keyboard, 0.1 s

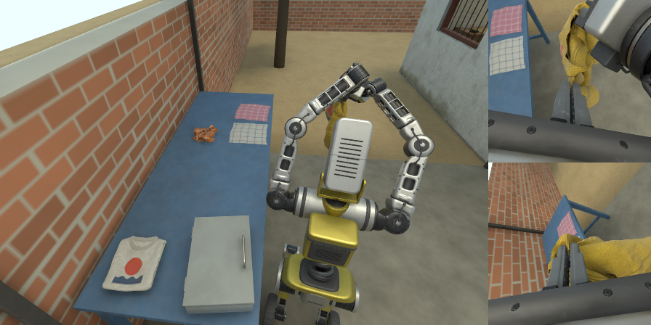R 494 540 1167, -22 48 85, 64 73 -24, 5. L 428 514 1040, 7 76 65, 86 28 -42, 2. Base. Camera 1013, -1 65 76, 100 1 0

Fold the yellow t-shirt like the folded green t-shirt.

R> x5 B 0 0 -1.6
